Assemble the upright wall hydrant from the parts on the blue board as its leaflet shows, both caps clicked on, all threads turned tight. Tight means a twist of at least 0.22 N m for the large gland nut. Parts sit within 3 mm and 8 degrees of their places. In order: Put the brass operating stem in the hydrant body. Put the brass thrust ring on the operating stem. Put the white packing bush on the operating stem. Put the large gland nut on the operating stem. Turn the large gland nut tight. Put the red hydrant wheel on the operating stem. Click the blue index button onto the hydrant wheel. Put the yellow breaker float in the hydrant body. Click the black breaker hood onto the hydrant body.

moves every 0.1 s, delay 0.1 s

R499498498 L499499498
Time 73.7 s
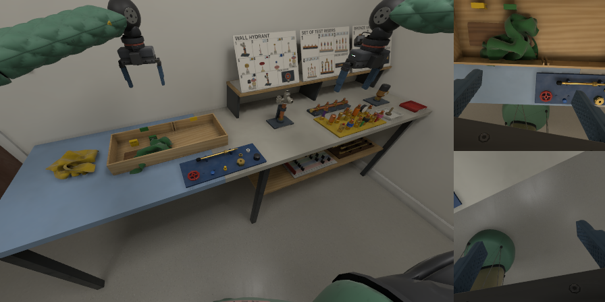C543 R617568406500600500598500520110e674500292 L423569417500600500598500520110e348537316 E489543

B500500504
B501500516
B503500531
B504500545
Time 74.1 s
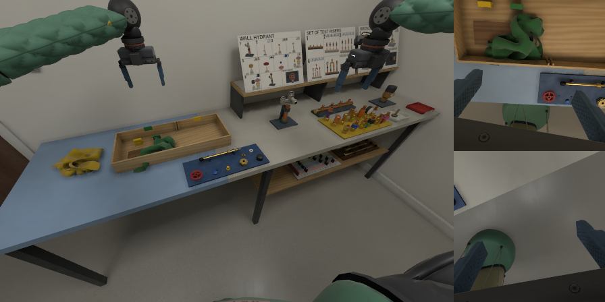C543 R617568406500600500598500520110e675500290 L422569417500600500598500520110e348537318 E489543

B504500557
L498499499 B505500567
B505501571
B505501571
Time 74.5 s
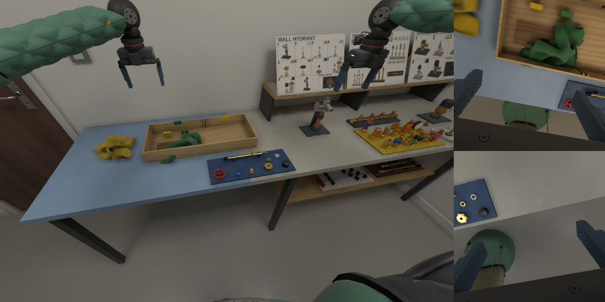C543 R617568405500600500598500520110e676500287 L422569417500600500598500520110e350537320 E489543

B505500569
B505500562
B504501550
B503500537
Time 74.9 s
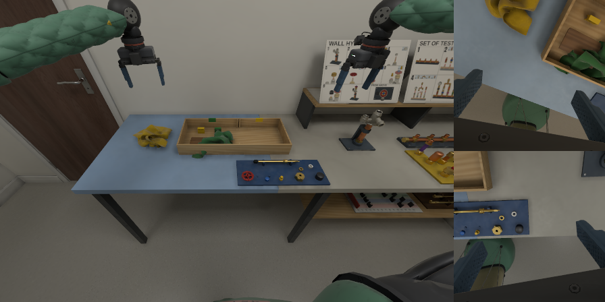C543 R617568405500600500598500520110e676500288 L423569417500600500598500520110e350537319 E489543

B502500520
hold
hold
hold
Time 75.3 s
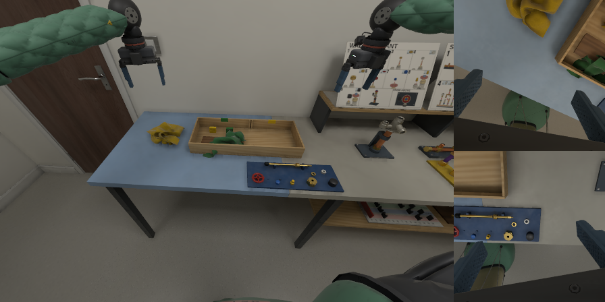C543 R618568405500600500598500520110e675500291 L423569417500600500598500520110e349536316 E489543

hold
hold
L498499499 B500500500 E491499
E468498
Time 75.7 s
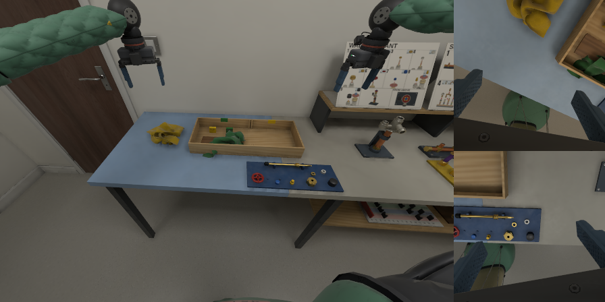C543 R617568406500600500598500520110e674500292 L423569417500600500598500520110e348537316 E489543

L500498498 E436496
E409495
E398494
E410495
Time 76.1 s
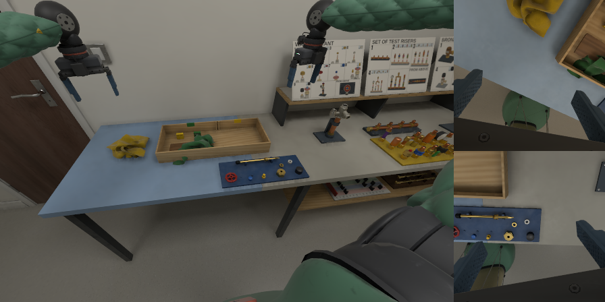C542 R566569430500600500589500545110e652500335 L376569389500600500589500545110e331537272 E473542

E440496
hold
hold
hold
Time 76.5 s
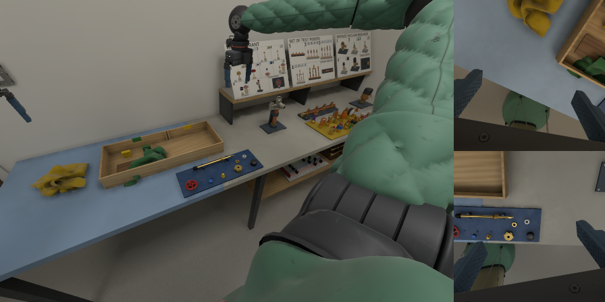C541 R513569439500600500575500567110e620501370 L339570351500600500575500567110e325537227 E458541

hold
hold
hold
R501503496499503500460
R501508494498507500460
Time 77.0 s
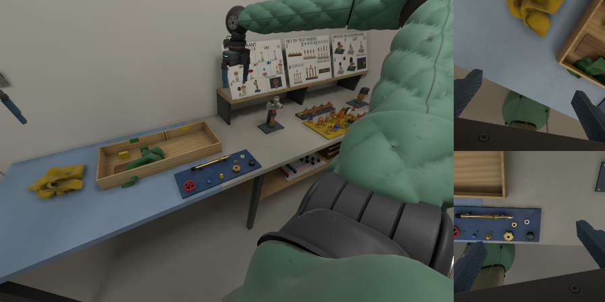C541 R511569439500600500574500567110e619501371 L338570350500600500574500567110e325537225 E458541

R501514492497512501460
R501518490496515501460
R502520488495517501460
R501520489496517501460
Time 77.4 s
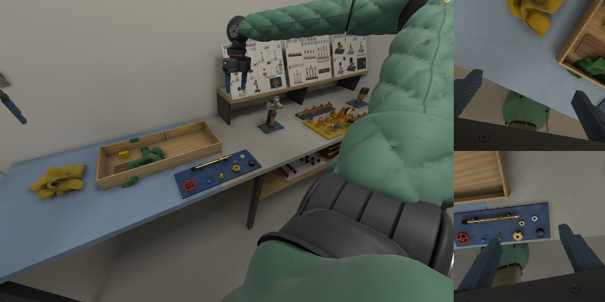C541 R512577436499600494586504552060e619503372 L338570350500600500574500567110e326537225 E458541

R501521489496517501479
R501521488495518501500
R501522488495518501500
R502521489495518501500
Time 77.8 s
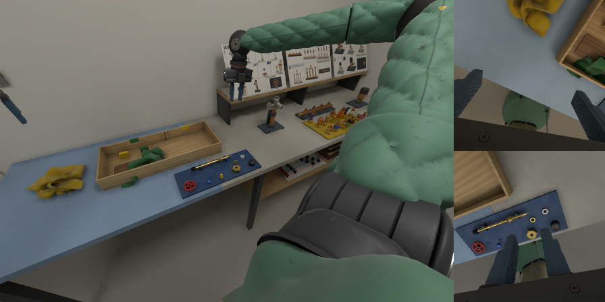C541 R512587432495599488596508527028e621506372 L338570350500600500574500567110e325537225 E458541

R502521489495518501500
R501521488495517501500
R501522488495517501500
R501522489495518501500
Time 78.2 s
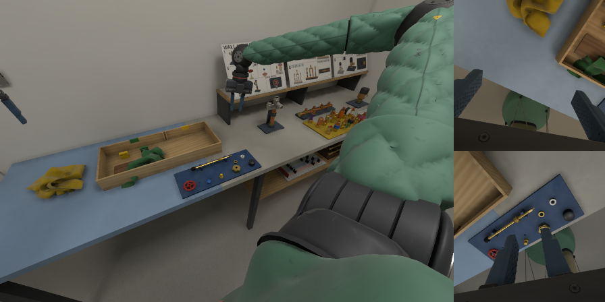C541 R512597428490598483599510500028e623510373 L338570350500600500574500567110e325537225 E458541

R501520490496518501500
R501520489496517501500
R501521489495517501500
R501522489495518501500
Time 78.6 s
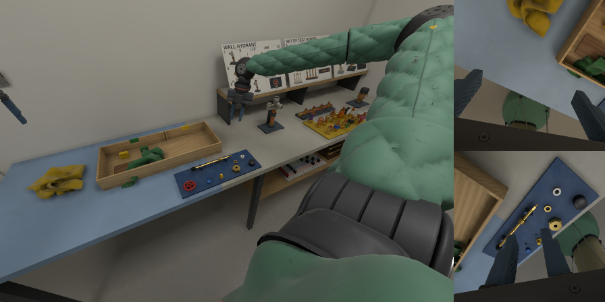C541 R512607424483596479596511474028e626515372 L338570350500600500574500567110e325537225 E458541

R501521489496518501500
R501520489496517501500
R502520489495517501500e497505504
R502521490495517501500
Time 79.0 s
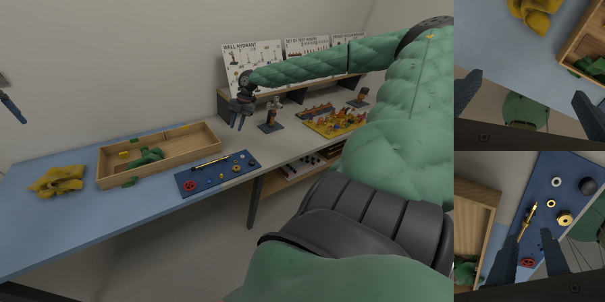C541 R512617420477595478585509449028e628520372 L338570350500600500574500567110e325537225 E458541

R501520490495517501500
R501521489495518501500
R502522489496518501500
R502520490496517500500
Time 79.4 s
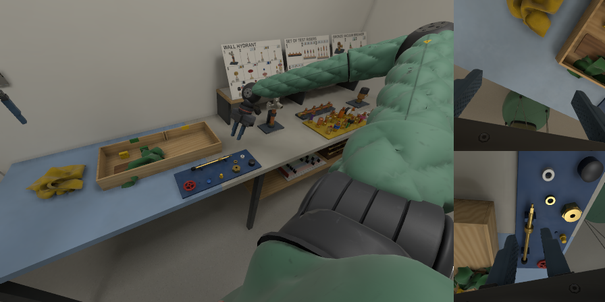C541 R512627416469593478569505428028e630523372 L338570350500600500574500567110e325537225 E458541

R501519491496516500500
R501517491496515501500
R501513493497511501500
R501508495498508501500
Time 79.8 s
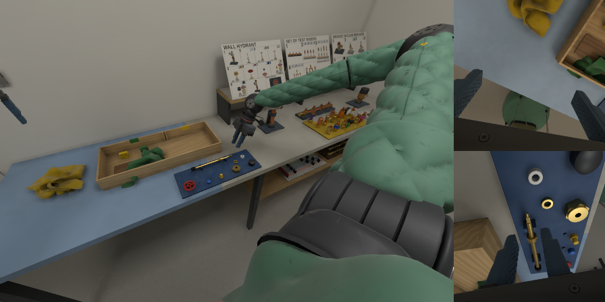C541 R512636413464591480550501414028e631524371 L338570350500600500574500567110e325537225 E458541

hold
R501499497500501500500
hold
R501498498
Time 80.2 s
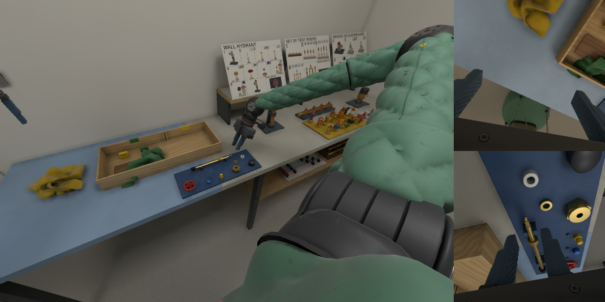C541 R512638413462591480546500411028e631524371 L338570350500600500574500567110e325537225 E458541

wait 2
R501497498
R501496497
R501496497
hold
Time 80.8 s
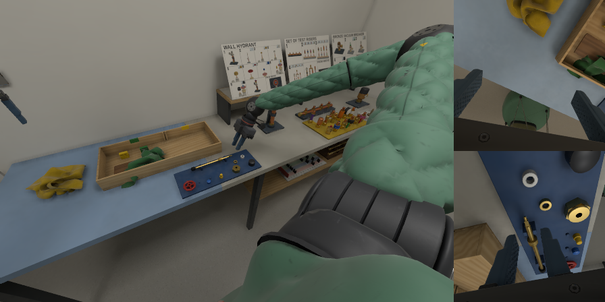C541 R513637412462591480546500411028e631524371 L338570350500600500574500567110e325537225 E458541

hold
R497509498e493513510
R493520497
R491525496
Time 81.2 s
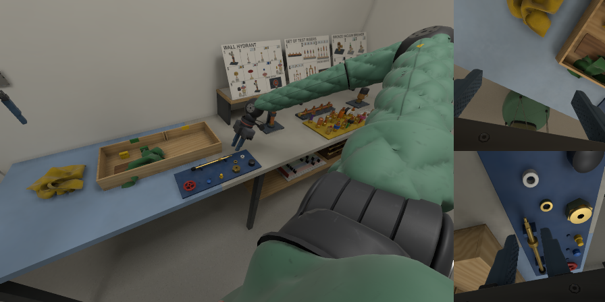C541 R511641412463591480546500411028e630525372 L338570350500600500574500567110e325537226 E458541

R490523496
R491520495
R494514495501500500500
R497506496
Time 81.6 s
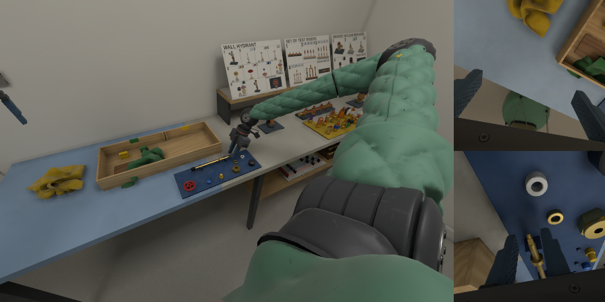C541 R507651411463591480546500411028e626531377 L338570350500600500574500567110e325537225 E458541

R499500497
hold
hold
hold
hold
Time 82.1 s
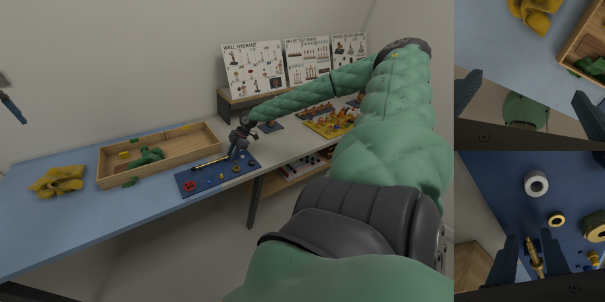C541 R506652411463591481546500411028e624531379 L338570350500600500574500567110e325537225 E458541

R501497498500500500472
hold
hold
R502498499
hold
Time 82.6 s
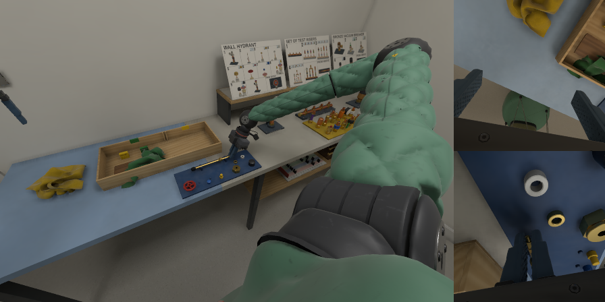C541 R506652411463591481546500411006e624531379 L338570350500600500574500567110e325537225 E458541

hold
hold
hold
R500487498
R498475497
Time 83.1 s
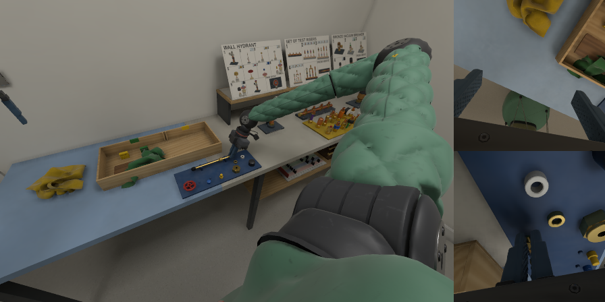C541 R507652411463591480546500411006e624531379 L338570350500600500574500567110e325537225 E458541

R494464495
R491459492
R488456491
R485457490
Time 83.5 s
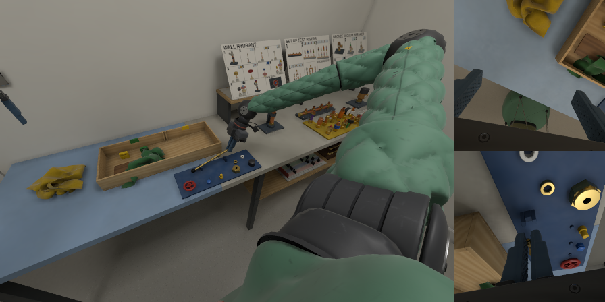C541 R503638409463591481546500411006e626527376 L338570350500600500574500567110e325537225 E458541

R481459489
R479464487
R477466486e478477507
R477471486
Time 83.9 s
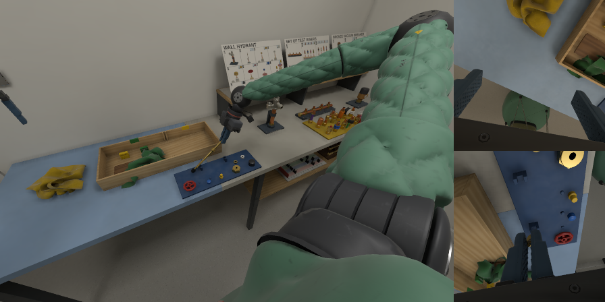C541 R495622405463591481546500411006e624518375 L338570350500600500574500567110e325537225 E458541

R482479488
R488486492
R489486493
R487483492501500499500
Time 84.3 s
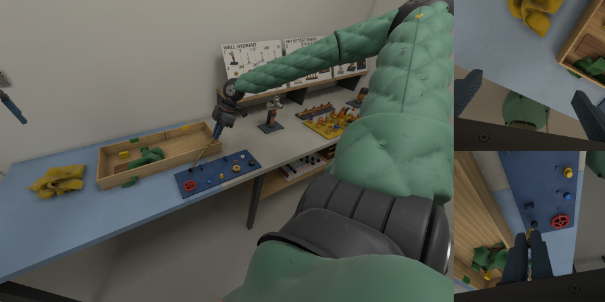C541 R488614401463591481546500411006e618509376 L339570350500600500574500567110e326537226 E458541

R485474490502500497500
R485467490502500495500
R488461494503500494500
R496461501504500494500
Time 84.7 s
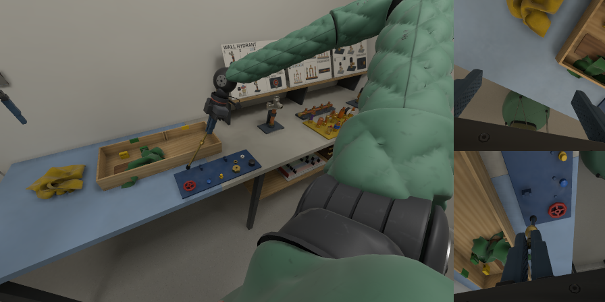C541 R482603398469593483546500411006e611499375 L338570350500600500574500567110e326537225 E458541

R514467515503500495500
R530473528502500496500
R538478534502500497500
R538478535502500497500
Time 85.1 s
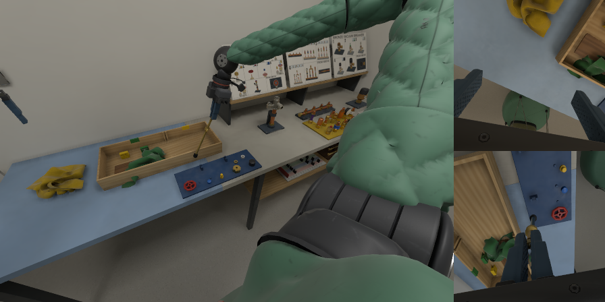C541 R489590406475596487546500411006e613492371 L339570350500600500574500567110e326537226 E458541

R538477535502500496500
R537478534502500496500
R537478534502500496500e504498495
R538478535502500496500e502497496
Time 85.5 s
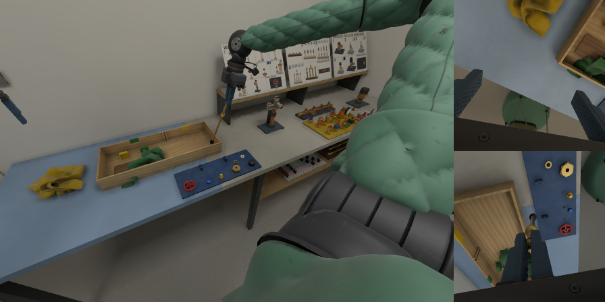C541 R504582421480597490546500411006e622495365 L338570350500600500574500567110e325537225 E458541

R539477536502500496500e502499498
R539478535502501496500
R539478535502501497500
R539478535503500497500
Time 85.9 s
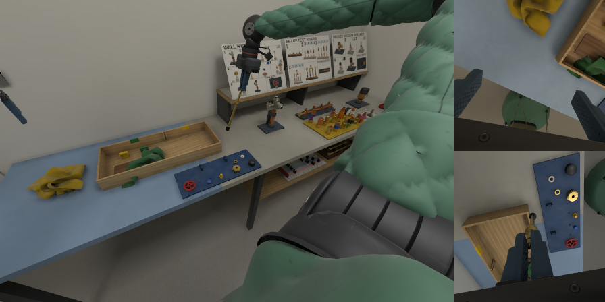C541 R521573437486599492546500411006e626495362 L338570350500600500574500567110e325537225 E458541

R538478535503500496500
R538477534502500496500
R537478534502500496500
R538478534502500496500e487494508
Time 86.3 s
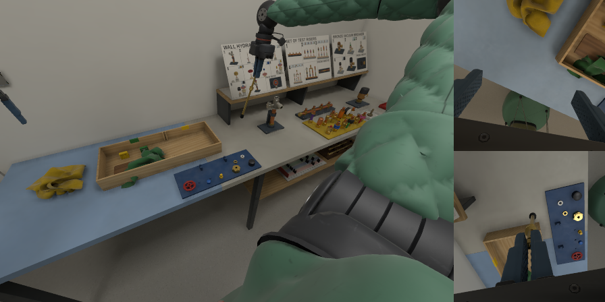C541 R537564452490599495546500411006e627495360 L338570350500600500574500567110e325537225 E458541

R539478535502500496500e485493509
R538478534502500497500e484495510
R538478534503500497500
R538477535503500496500
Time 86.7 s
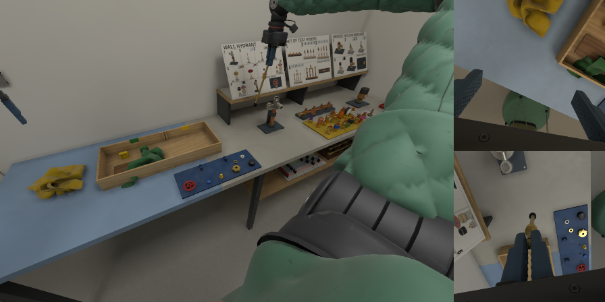C541 R553555468495600497546500411006e625493361 L338570350500600500574500567110e325537225 E458541

R536481532502500497500
R533485529501500498500
R530492525
R527495522501500499500
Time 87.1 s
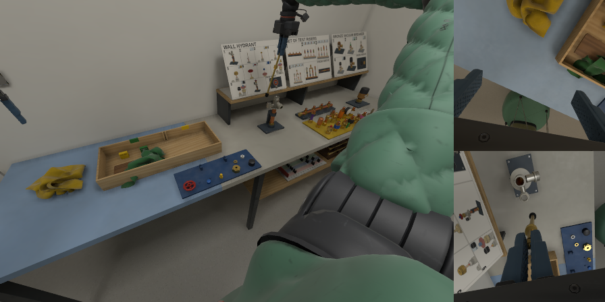C541 R567548482499600499546500411006e621492364 L338569350500600500574500567110e325537225 E458541

R523498517
R518497513
R509497506
R503497500
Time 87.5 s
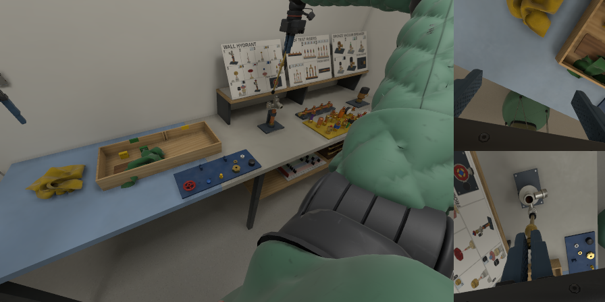C541 R576548489499600500546500411006e618495368 L338569349500600500574500567110e325537225 E458541

hold
hold
hold
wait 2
R499497497
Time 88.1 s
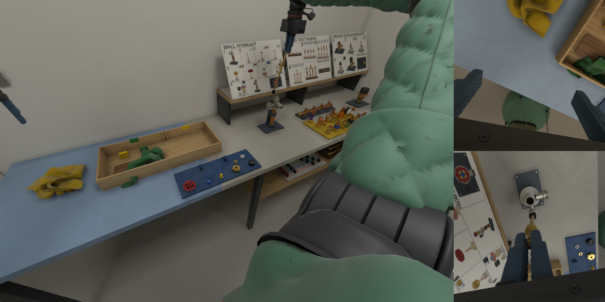C541 R576548490500600500546500411006e618495368 L338569349500600500574500567110e325537225 E458541

R499497497
hold
hold
R500499497502500497500
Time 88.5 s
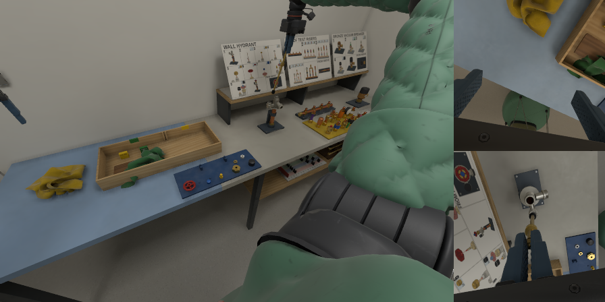C541 R576548490500600500546500411006e618495368 L338569349500600500574500567110e325537225 E458541

R500501497503500494500e486491505
R500501497504500493500
R500501497504500493500
R500502498503500493500
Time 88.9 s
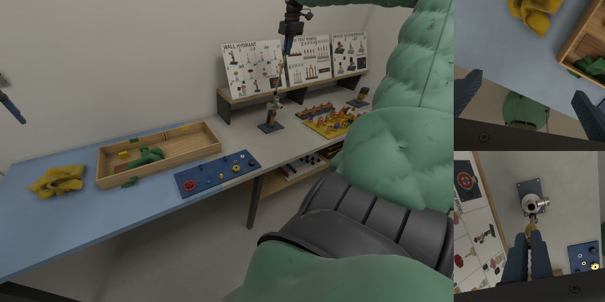C541 R576550489508600505546500411006e617492367 L338570349500600500574500567110e325537225 E458541

R500505498503500493500
R500511498
R501516497
R501522497
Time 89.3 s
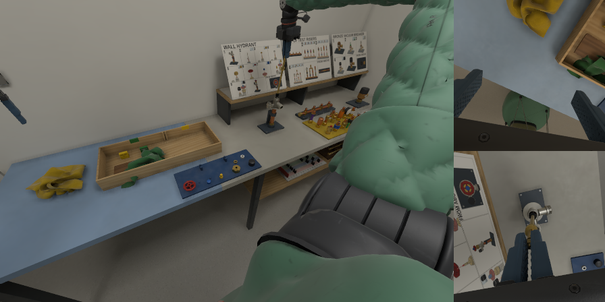C541 R576555490516598508546500411006e616490366 L338570350500600500574500567110e325537225 E458541

R501526498
R500533498
R500537498e493513513
R500541497
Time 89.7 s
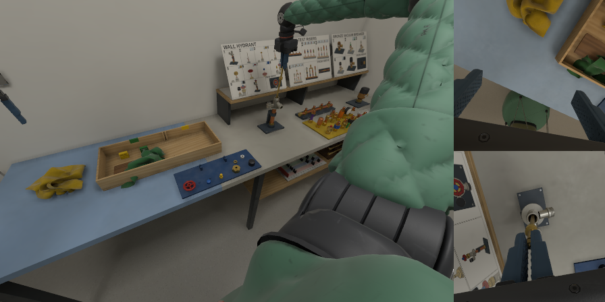C541 R576568490516598508546500411006e617495368 L338569350500600500574500567110e325537225 E458541

R499539497
R500536497
R501530498
R501524498
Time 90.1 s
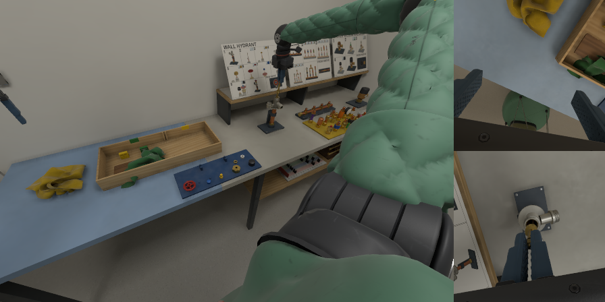C541 R576586489516598508546500411006e619501371 L338570349500600500574500567110e325537225 E458541

R500520497
R500517497
R500513497
R500507498e488503510
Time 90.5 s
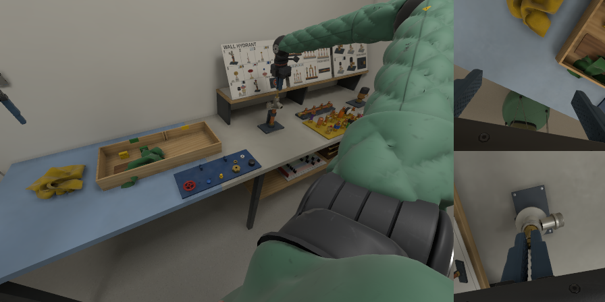C541 R576595489515598508546500411006e619505373 L338570349500600500574500567110e325537225 E458541

hold
hold
R501498497500500500527
hold
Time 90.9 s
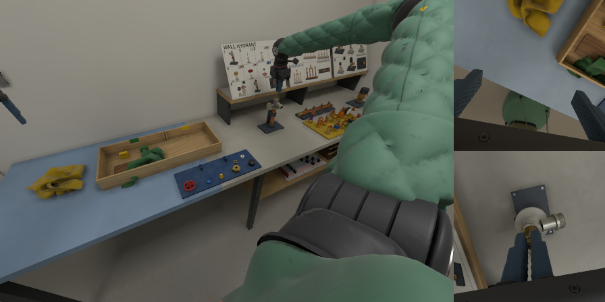C541 R576597490515598508546500411006e618505373 L338570350500600500574500567110e325537225 E458541

hold
hold
hold
R500497498
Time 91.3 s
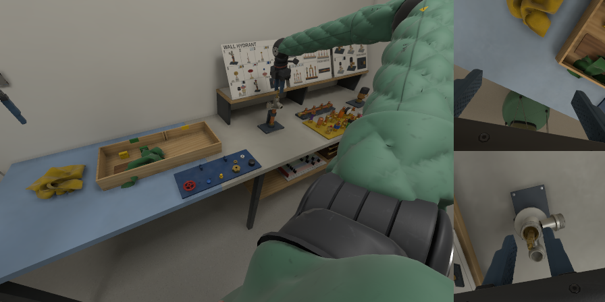C541 R576597489515599508546500411033e618505373 L338570350500600500574500567110e325537225 E458541

R500495498
R500486498
R499477496
R492478487498496504500
R484486477495492508500
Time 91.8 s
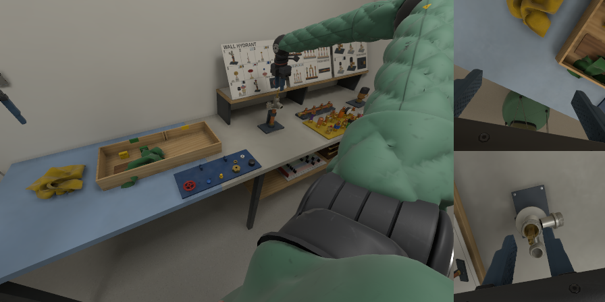C541 R576593489515598508546500411033e619504372 L338570349500600500574500567110e325537225 E458541

R478497469494490510500
R475505465495489509500e511514498
R473514462496489506500e508510498
R473520461498490502500
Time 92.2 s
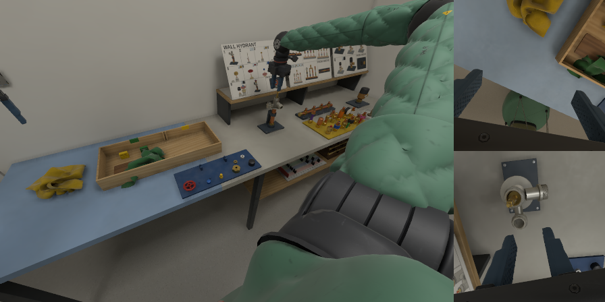C541 R567591478502600502558500419033e627508368 L338569350500600500574500567110e325537225 E458541

R473524461499491500500
R473524461500492500500
R474524462500492500500e498505504
R474524462500492501500e496505506
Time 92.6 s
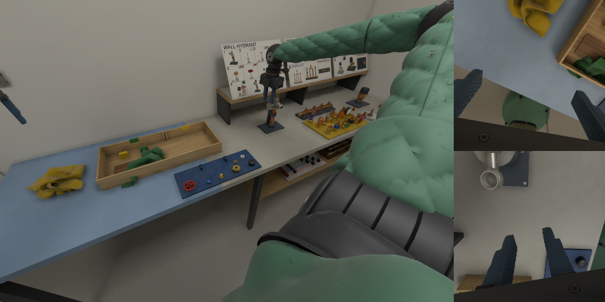C541 R555602462501600500569500427033e631510365 L338570350500600500574500567110e325537225 E458541

R474524461500492500500
R474524462500492500500
R474524462499492500500
R473525461499491501500
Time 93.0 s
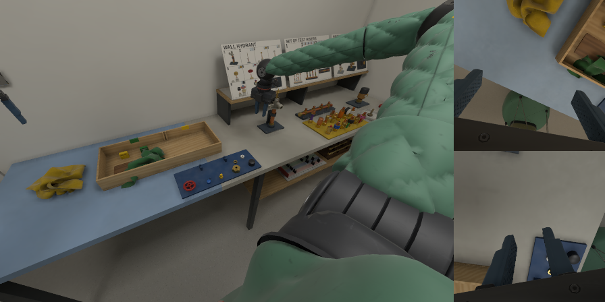C541 R544613447501600501577500436033e631510366 L338570350500600500574500567110e325537225 E458541

R474524461500491501500e492511512
R474524462500492500500
R474523463500492500500
R474525462500492501500
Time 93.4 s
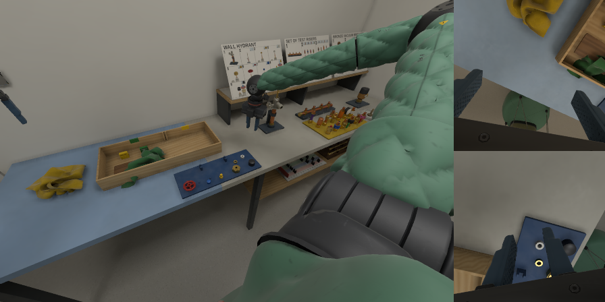C541 R532624431501600500584499446033e628513369 L338570350500600500574500567110e325537225 E458541

R474525461500492501500
R474524462500492500500e479508520
R476522464500492500500e473502521
R478520467500492501500e471500520
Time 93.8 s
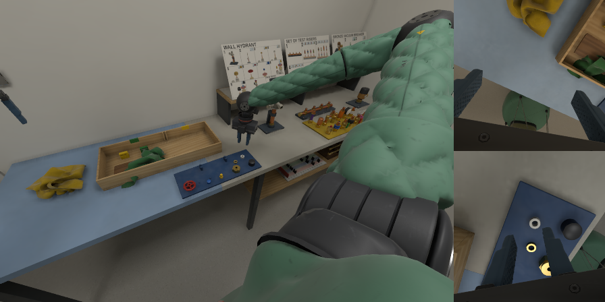C541 R521636415501600501590500457033e624517375 L338570350500600500574500567110e325537225 E458541

R483515475499494501500e475500517
R489509483500497501500e480500513
R495504491500498500500e486500509
Re491501506
